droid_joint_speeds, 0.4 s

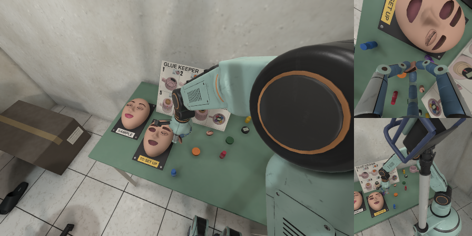R joints -40 27 107 -1 36 44, 349 329 113, -1 10 -100, 100 -6 -2, 15, tips 0 -15 146, 13 8 146, -14 8 146. Torso joints 268. Base. Camera 42 233 707, 55 18 -82, 31 -95 0

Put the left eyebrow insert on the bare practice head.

[-0.12, 0.35, -0.68, 0.03, 0.30, -1.10, 1.00, 0.000, 0.000, 0.000, 0.000, 0.000, 0.000, 0.000, 0.000, 0.000, 0.000, 0.000, 0.000, 0.000]
